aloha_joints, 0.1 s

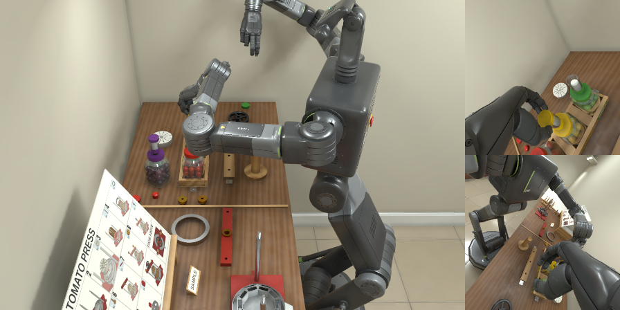R joints 88 65 -59 93 128 -106 -65, 370 -315 373, 2 0 -100, -29 96 0, 26, tips 15 26 124, 23 67 125, 7 67 125, -10 40 65, -21 39 59. L joints 83 9 -82 90 46 -88 75, 512 -59 221, 1 2 -100, -100 6 -1, 29, tips 15 -23 124, 24 -67 125, 6 -68 125, -10 -42 56, -22 -42 51. Torso joints 386. Base. Camera -139 1238 1191, 28 -73 -63, -93 -36 0
[1.450, 0.155, -1.429, 1.575, 0.806, -1.544, 1.305, 0.30, 0.015, -0.023, 0.124, 0.024, -0.067, 0.125, 0.006, -0.068, 0.125, -0.010, -0.042, 0.056, -0.022, -0.042, 0.051, 1.530, 1.133, -1.021, 1.615, 2.229, -1.853, -1.127, 0.27, 0.015, 0.026, 0.124, 0.023, 0.067, 0.125, 0.007, 0.067, 0.125, -0.010, 0.040, 0.065, -0.021, 0.039, 0.059, 0.386, 0.000, 0.000, 0.000]

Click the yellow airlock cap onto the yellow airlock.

[1.437, 0.158, -1.435, 1.576, 0.794, -1.535, 1.309, 0.15, 0.017, -0.047, 0.118, 0.022, -0.054, 0.122, 0.005, -0.056, 0.121, -0.010, -0.043, 0.056, -0.022, -0.042, 0.051, 1.531, 1.133, -1.021, 1.615, 2.229, -1.853, -1.127, 0.28, 0.015, 0.026, 0.124, 0.023, 0.067, 0.125, 0.007, 0.067, 0.125, -0.010, 0.040, 0.065, -0.021, 0.039, 0.060, 0.387, 0.000, 0.000, 0.000]
